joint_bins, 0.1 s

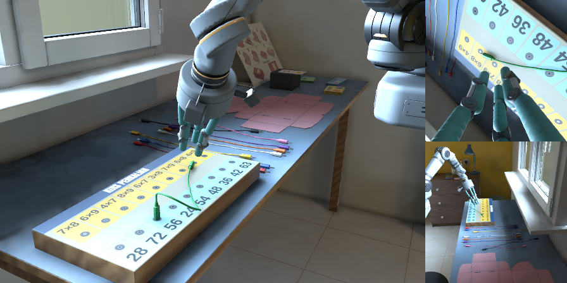R joints -63 7 45 100 -61 59 -1, 477 351 127, 41 -37 -84, -86 16 -49, 24. Torso joints 727. Camera 58 1030 430, 45 -82 -35, -88 -48 0

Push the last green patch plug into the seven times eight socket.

130 125 133 127 123 131 106 48 128
